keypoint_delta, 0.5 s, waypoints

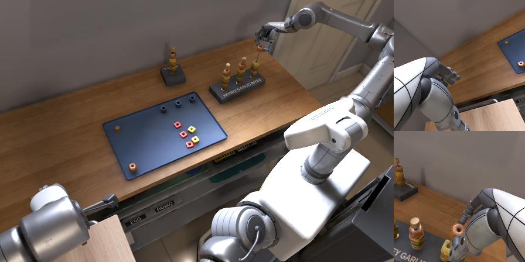R 328 770 1028, -29 94 -19, -54 0 84, 14, tips 16 29 122, 18 70 124, 7 48 72, -11 45 64. L -238 642 224, 0 100 0, 69 0 -72, 104, tips 9 10 133, 25 -112 135, 6 -113 135, -11 -113 131. Camera 967, 5 80 59, 100 -6 0

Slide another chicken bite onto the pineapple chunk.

R495526494493499512508499488t500503500i500497499m500500500r500500500 L500500499500500501500500501
